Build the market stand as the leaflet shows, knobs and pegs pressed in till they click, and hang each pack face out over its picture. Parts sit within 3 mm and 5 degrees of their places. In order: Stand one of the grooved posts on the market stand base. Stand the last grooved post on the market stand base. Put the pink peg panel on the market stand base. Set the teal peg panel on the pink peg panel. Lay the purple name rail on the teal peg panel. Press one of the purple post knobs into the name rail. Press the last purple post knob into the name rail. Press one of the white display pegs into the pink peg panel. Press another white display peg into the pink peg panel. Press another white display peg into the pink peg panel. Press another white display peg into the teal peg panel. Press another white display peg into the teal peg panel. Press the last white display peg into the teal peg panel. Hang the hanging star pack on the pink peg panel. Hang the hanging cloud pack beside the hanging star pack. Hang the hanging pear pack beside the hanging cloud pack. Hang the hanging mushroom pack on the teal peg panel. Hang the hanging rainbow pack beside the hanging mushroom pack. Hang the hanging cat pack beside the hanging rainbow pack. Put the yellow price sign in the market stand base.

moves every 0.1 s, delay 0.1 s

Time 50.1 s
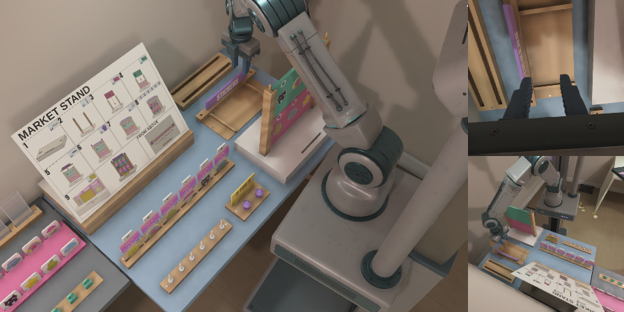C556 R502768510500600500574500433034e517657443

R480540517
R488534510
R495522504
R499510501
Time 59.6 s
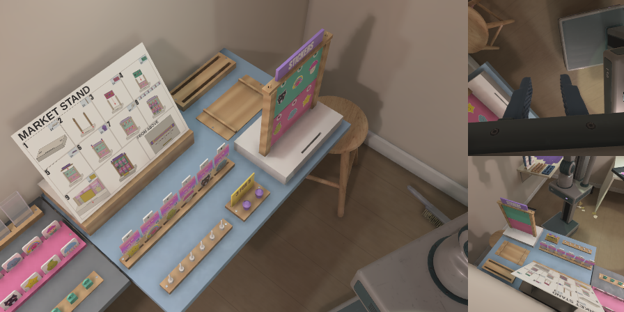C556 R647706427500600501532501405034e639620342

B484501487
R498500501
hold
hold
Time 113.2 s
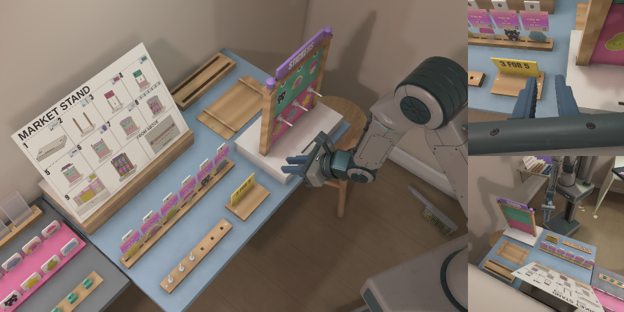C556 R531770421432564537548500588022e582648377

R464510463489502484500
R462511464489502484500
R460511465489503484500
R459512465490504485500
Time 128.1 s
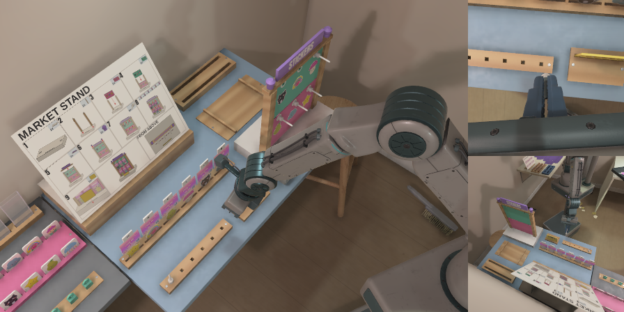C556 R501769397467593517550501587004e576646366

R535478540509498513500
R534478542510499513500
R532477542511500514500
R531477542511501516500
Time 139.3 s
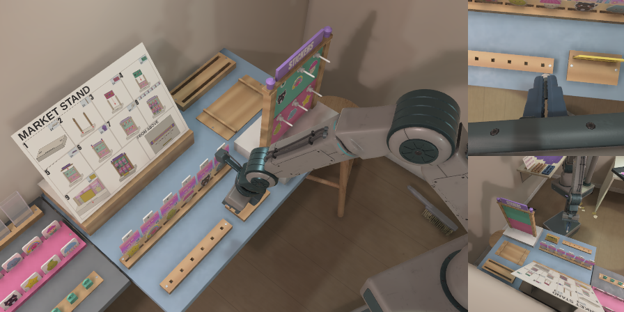C556 R501762397466592519549501587004e577644362

R535475541509499513500
R534476541510500515500
R532476541511500516500
R529477541512501517500
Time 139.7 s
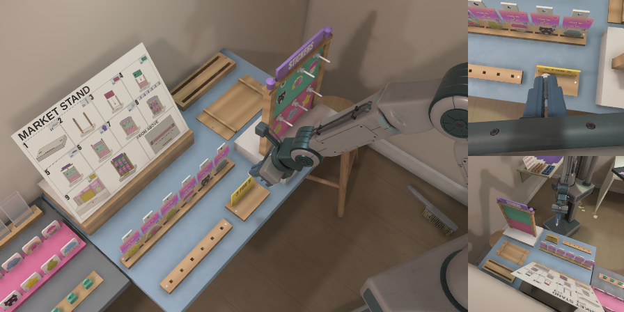C556 R515752414448580530548498588004e592636367

R526479538512502517500
R522481535511503517500e512497506
R520482532511504517500e507500508
R518483531511504517500e503503511
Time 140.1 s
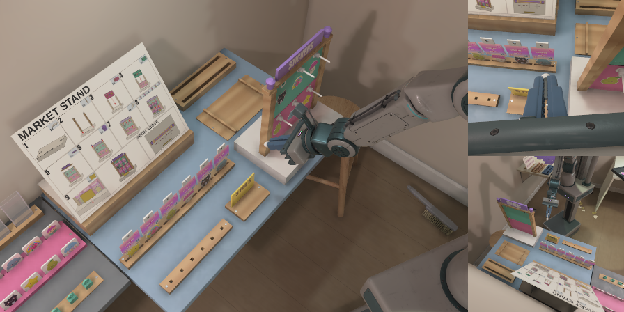C556 R524744428433560544552496585004e598634370

R517484530511505517500
R516484529511505518500
R516484529511505518500
R517484528511504517500
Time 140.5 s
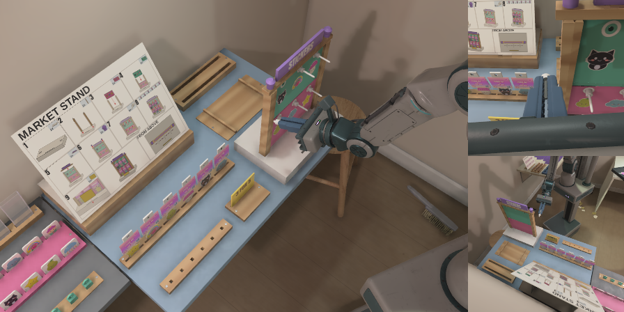C556 R532737440425535556559497581004e598637376

R517484528511504517500
R516484527511505517500
R515484527511505516500
R507488525508503513500
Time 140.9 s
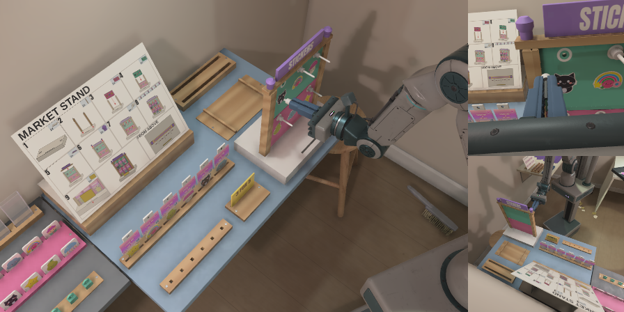C556 R538731451424508564564499577004e597643386

R498492521505502509500
R495496513503501504500
R497498505
hold
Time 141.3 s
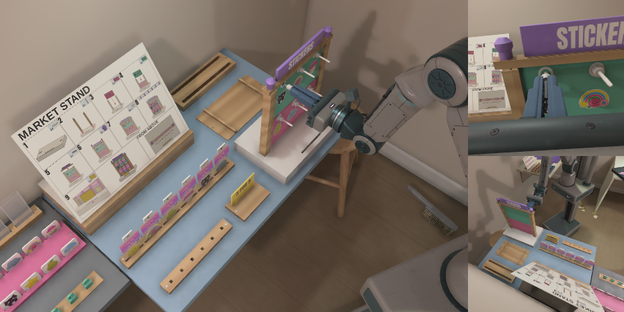C556 R538729457424499566566500576004e596647390

R500500500
hold
hold
R498500500
R496501501500500501500
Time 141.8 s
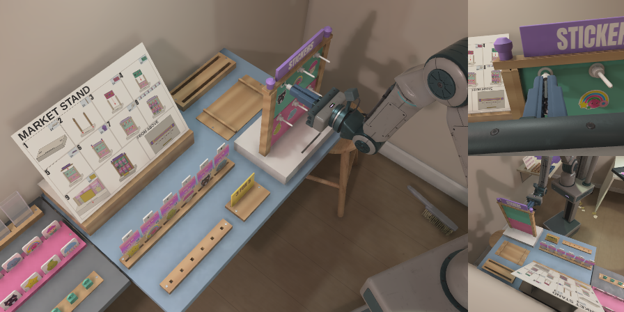C556 R538729457424499566566500576004e596647390

R494501503
R494500506
R492499508
R491500508
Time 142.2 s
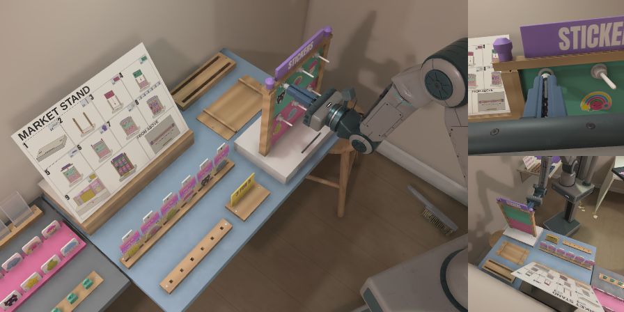C556 R535729458424498565565500576004e595648391

R492500507
hold
R501500500
R505500495
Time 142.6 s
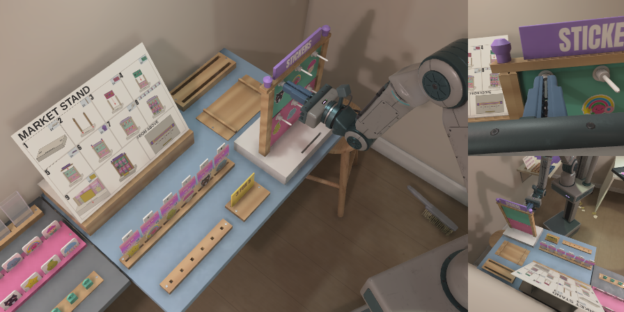C556 R533729460424498566566500576004e595649391

R505500496
R503500498
hold
hold
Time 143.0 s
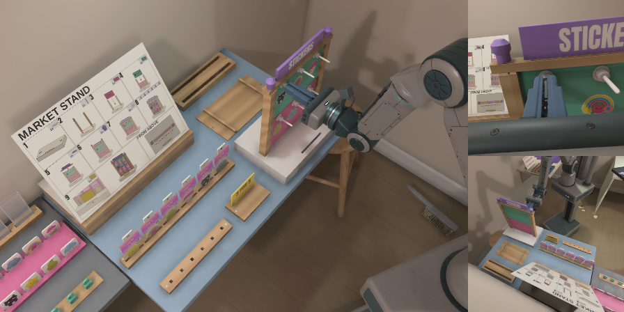C556 R535729459424498565565500576004e595648391

R501500500500500500540
hold
hold
hold
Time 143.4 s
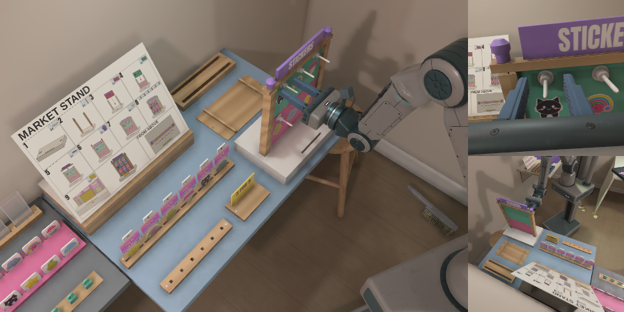C556 R535729459424498565565500576044e595648391

R504501496
R512505489
R516513480499500499500
R513523470498500498500
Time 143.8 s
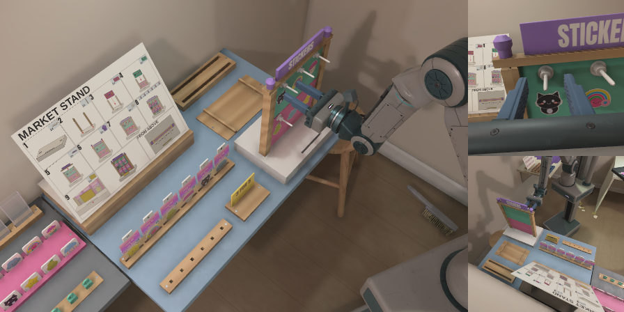C556 R539731455425499566566500575044e596648391

R501531464497499496500
R486536462496500495500
R474536463495500494500
R465533462495500495500
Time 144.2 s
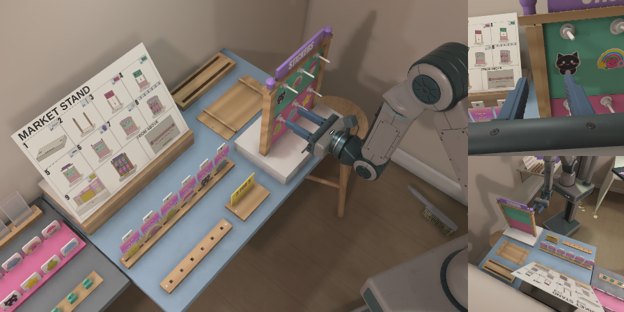C556 R535745440425507565566500576044e588653391

R461527462496500495500
R459522462497500496500e469512481
R457518463497500496500
R455515463497500497500
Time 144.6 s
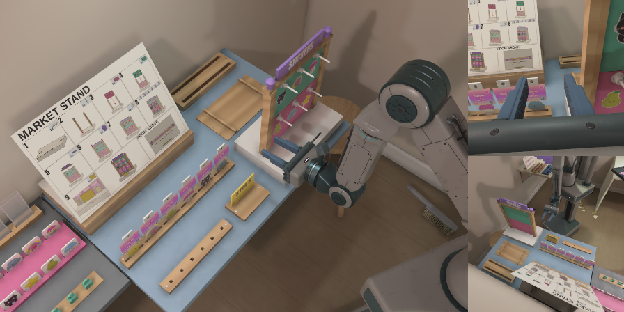C556 R518755425425515565566500576044e576658385

R455513464497500497500
R455512464497500497500
R454511464498500497500
R453511464498500497500
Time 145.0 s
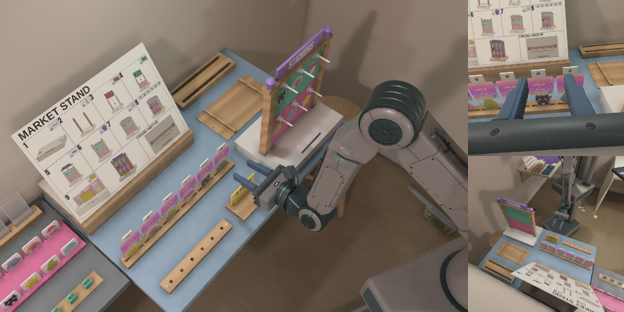C556 R500760410426520564566500575044e566662376

R453510464498499497500
R454509465497499497500
R454508465497500498500
R453508465498500498500
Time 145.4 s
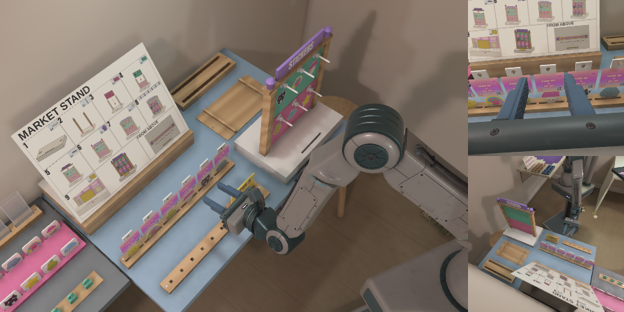C556 R481764396427525563566500575044e558668367

R453508464498500497500
R453509464498500497500
R454508465498500498500
R453509465498499498500
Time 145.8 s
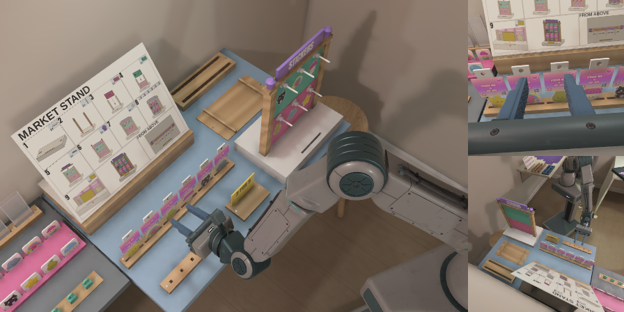C556 R462767382428530563566500575044e550676358

R453508467498499498500e484527482
R454509470498500497500e485531483
R459509481498500498500
R467508495
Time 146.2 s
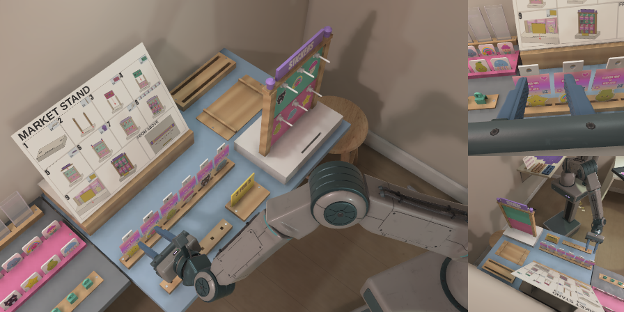C556 R443771370429534562566500575044e544688351

R480504505
R491502505
R498500502
hold
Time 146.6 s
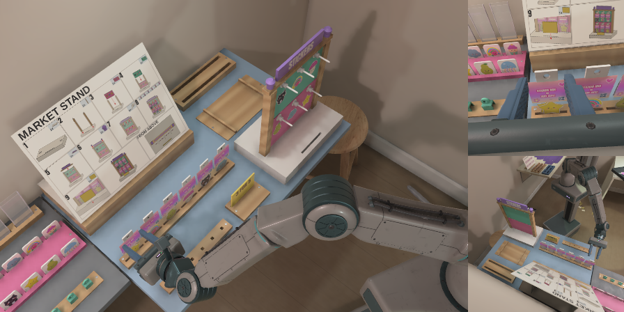C556 R438773371429534562566500575044e543693350

hold
hold
R495502505
R489504510
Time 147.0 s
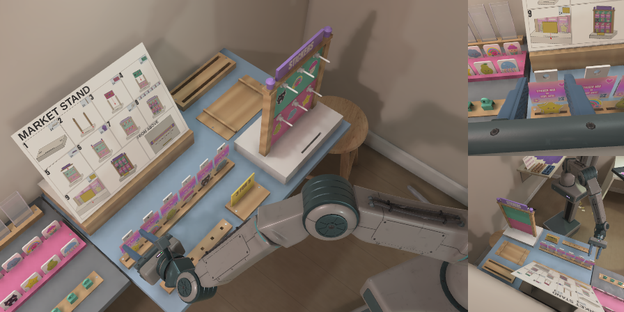C556 R437773372429534562566500575044e543693350

R486505514
R487504512
R492502508
R497500503500500499500
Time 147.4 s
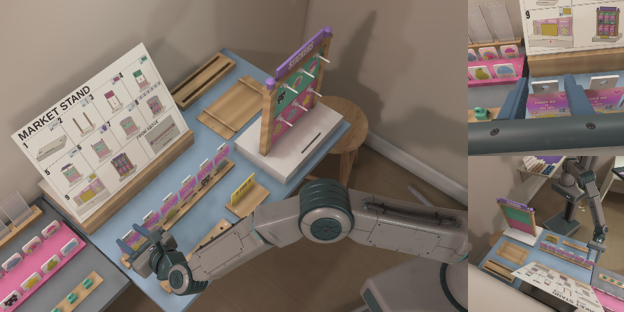C556 R432775377429534562566500575044e542699351

R500499500
hold
hold
hold
R500500500500500501486
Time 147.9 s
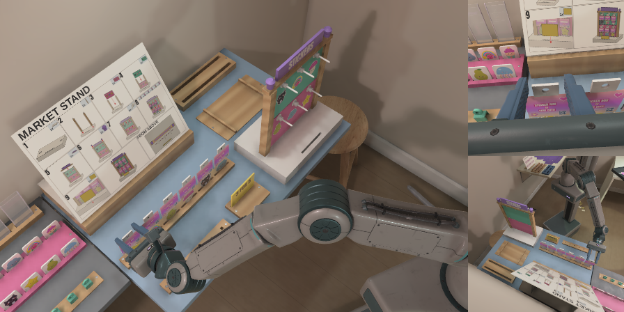C556 R432775377430535562566499575044e542699351

hold
hold
hold
R501498500
R501489500
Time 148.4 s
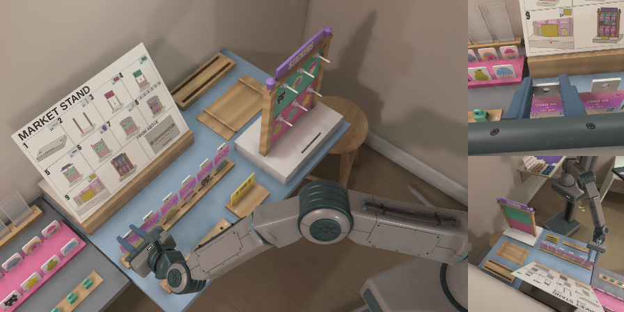C556 R432774377429534562566500575032e542699351

R503478498
R514470490
R529472483
R543480492
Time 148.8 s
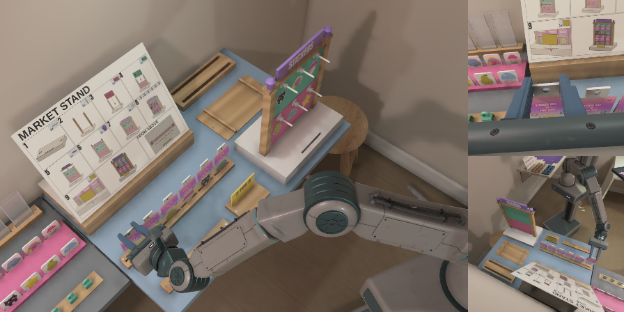C556 R437765373429534562566500575032e545687351

R552489508
R554497524
R554499529
R553500531e519475523
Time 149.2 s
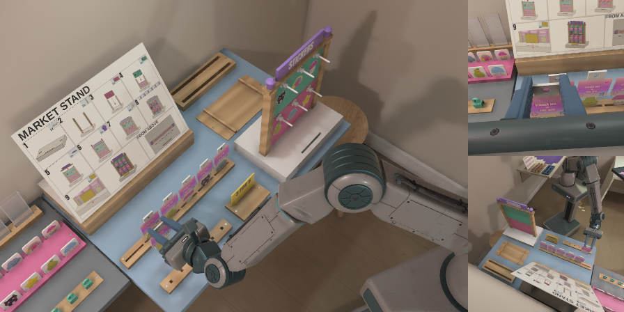C556 R458762379429534562565500576032e552672357

R553500531e519478522
R552500531e520480522
R552501530e520482521
R552500531e520484521
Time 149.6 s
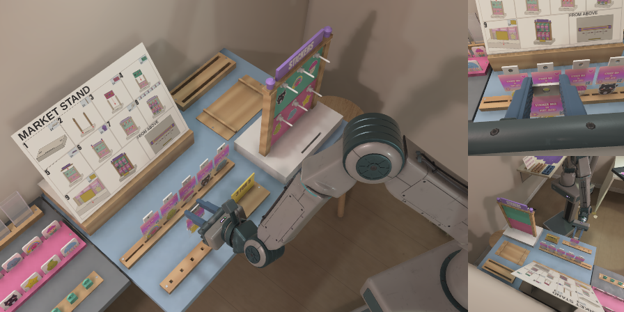C556 R479762391429534562565500576032e560663366

R552500532e520485521
R550499534e521487521
R549500534e521489522
R548500536e522491523
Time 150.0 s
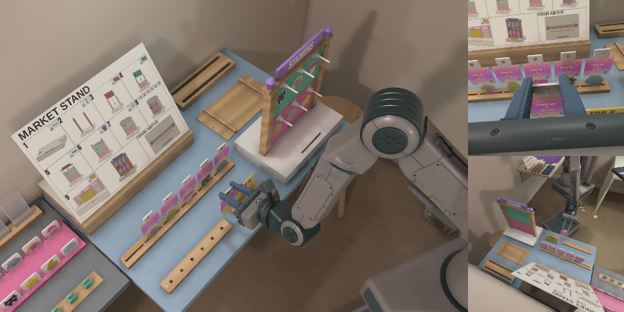C556 R499761404429534562565500576032e569658374

R547500536e522493524
R546499538e523494524
R545500539e524495524
R544500541e526497525
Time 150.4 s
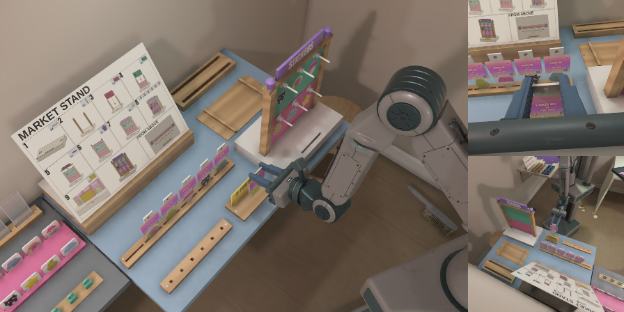C556 R518761419429534562565500576032e578655384

R542500542500501500500
R541499543
R540500545
R539500546
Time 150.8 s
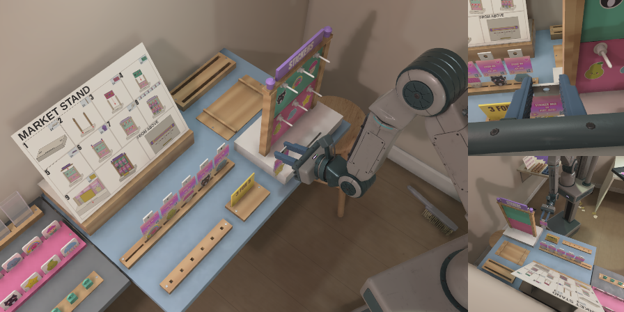C556 R535761436429534562566500575032e589654394

R538500547
R537500546
R537499547
R536500547
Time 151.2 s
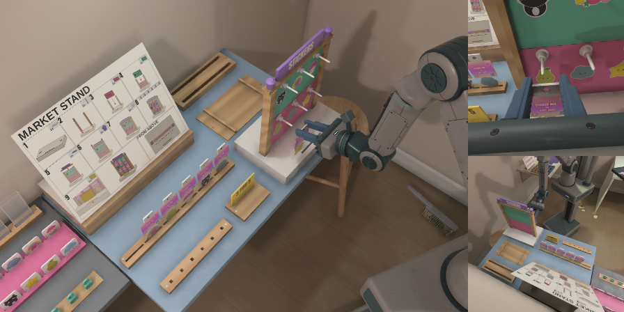C556 R550761455429534562566500575032e601655402

R536499548
R535500547
R531501545
R518504536
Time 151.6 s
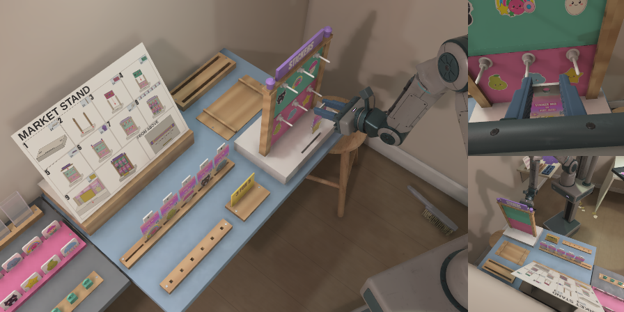C556 R564761474429534562566500575032e612658409

R505506527
R497505514
hold
hold
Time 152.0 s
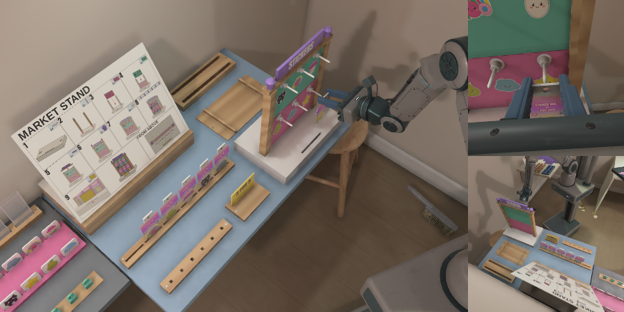C556 R565763481429534562566500575032e613661412

hold
hold
R498500501501500500500
R496500502
R494500504501499500500
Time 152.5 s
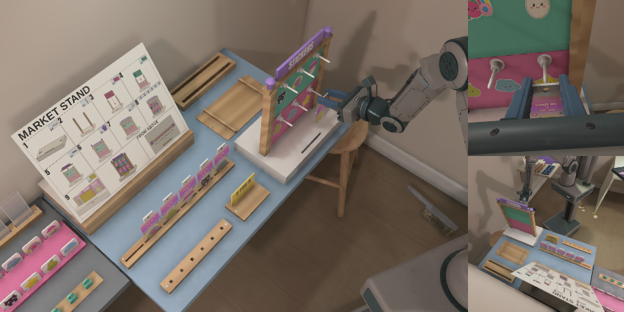C556 R565763481429533562566499575032e612662412

R493500506
R492500507
R491500507
R492500506
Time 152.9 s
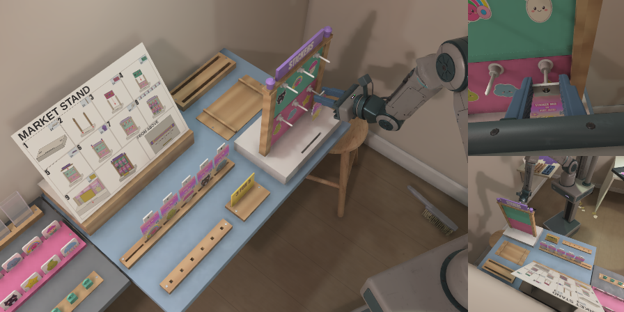C556 R562763484428533562565499576032e611663412

R494501505e493503500
R497501503
hold
hold
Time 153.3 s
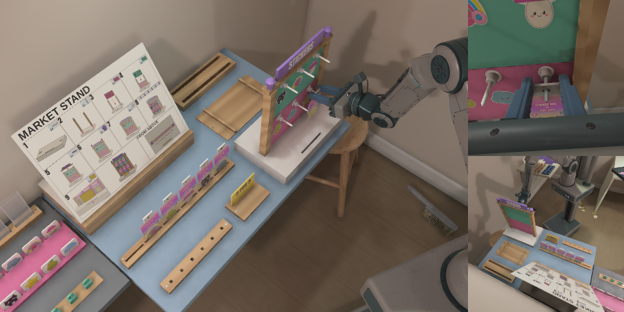C556 R560764486428533562565499576032e609664412

hold
R500500500500500500512
hold
hold
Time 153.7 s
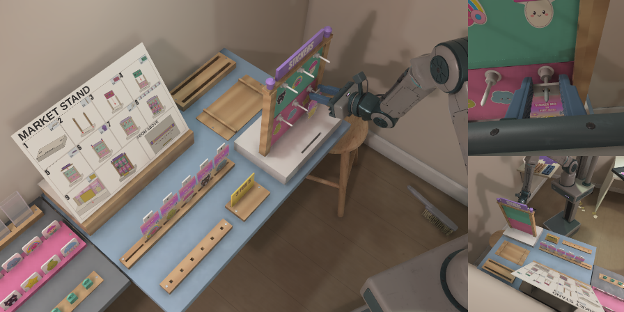C556 R560763486428533562565499576043e609664412

hold
R504500496
R511500490
R516499479
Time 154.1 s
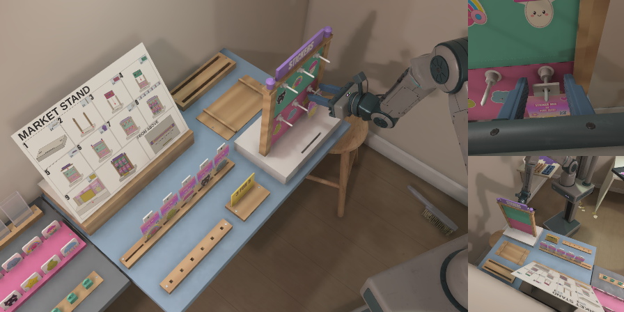C556 R561764485429533562565499576044e610663412

R514497466500499500500
R506494454500497500500
R497493447500495500500
R490493446500495500500
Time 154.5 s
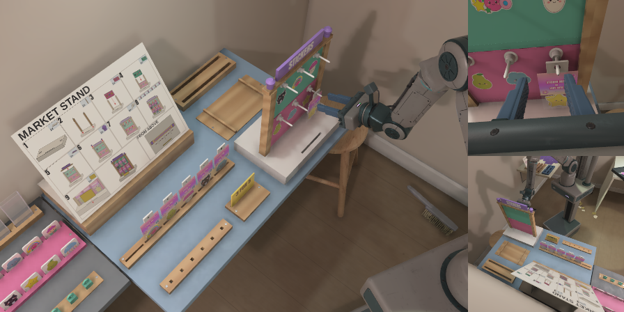C556 R565762470427533560563499577044e611657408

R486493446500495500500
R480495448500496500500
R472497453500496500500
R462501461
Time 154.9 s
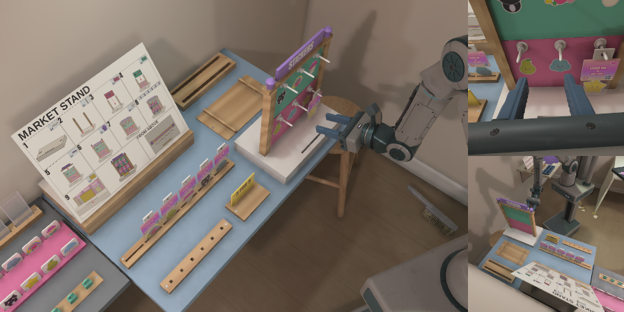C556 R559760449424533556559499581044e607653402

R456505470
R451508479500501500500e465508488
R448510488500502500500
R446511494499503500500
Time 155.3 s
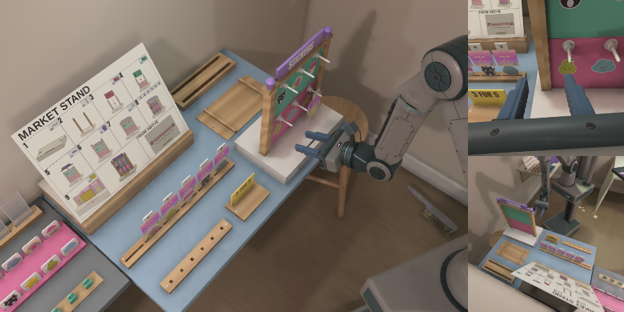C556 R540762438424533555558499581044e594655398

R446511498500503500500
R447512500500503500500
R447513501500504500500
R448512502499504500500
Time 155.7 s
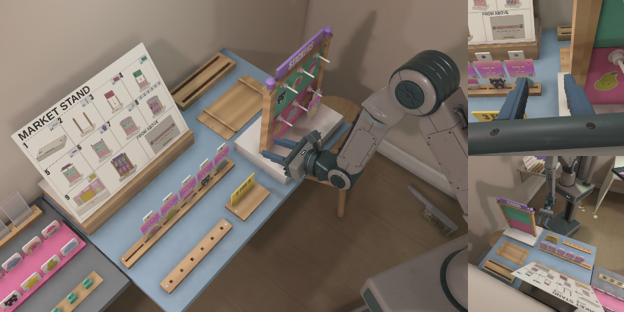C556 R519767437426533558562499579044e581662395

R448512503500503499500
R453511506500503500500
R459511510500502500500
R468509514
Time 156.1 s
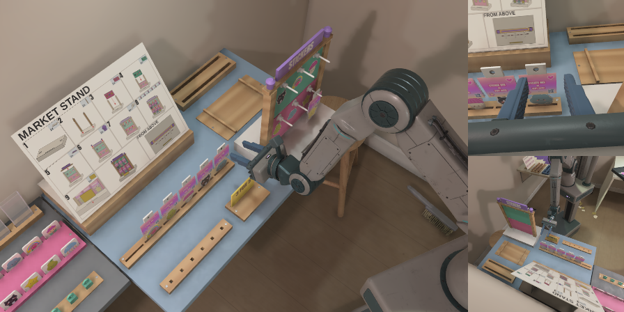C556 R498772439429534562565499576044e571671392

R477507515
R486504511
R494502505
hold
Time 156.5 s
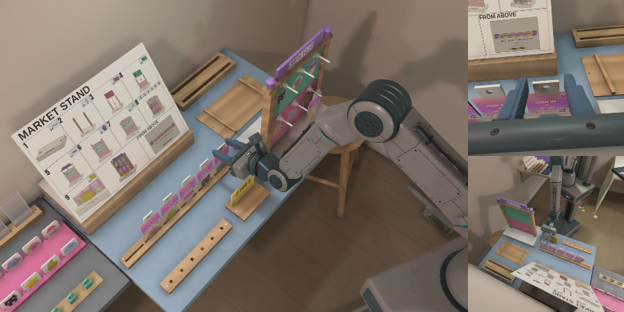C556 R490774444429534562566499575044e569676393

hold
hold
R500500500500500500486
hold
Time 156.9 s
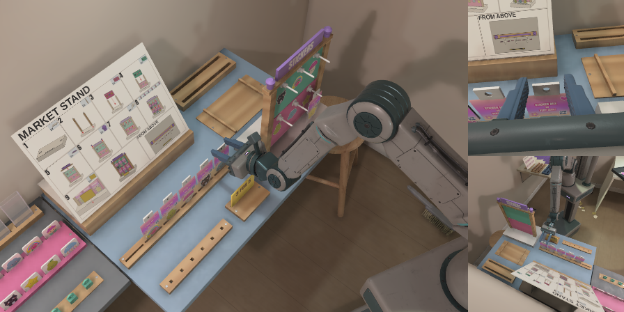C556 R490774444429534562566499575042e569676393

hold
hold
R501498500
R501490500
R502480499
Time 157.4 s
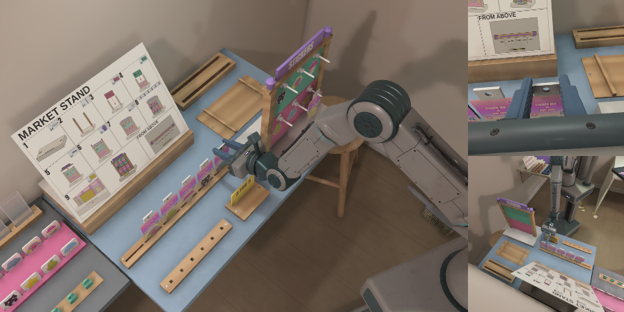C556 R490773444429534562566499575032e569675392

R511472491
R523470483
R535471480
R542474483
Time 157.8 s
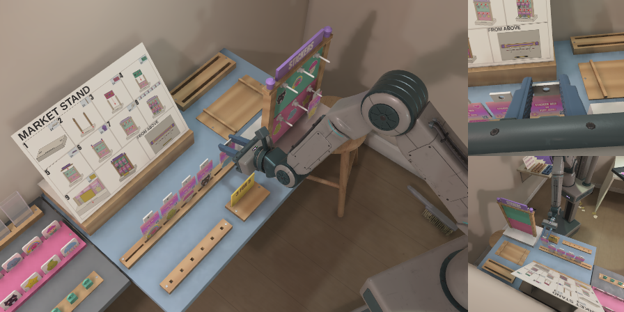C556 R498762438429534562566499575032e575662388

R546475490
R548474495
R550476501
R550481506
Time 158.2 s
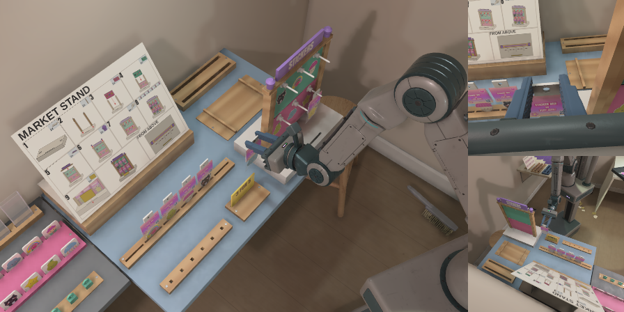C556 R517752435429534562566499576032e587649386

R550490515
R548498522
R545507530
R540513534
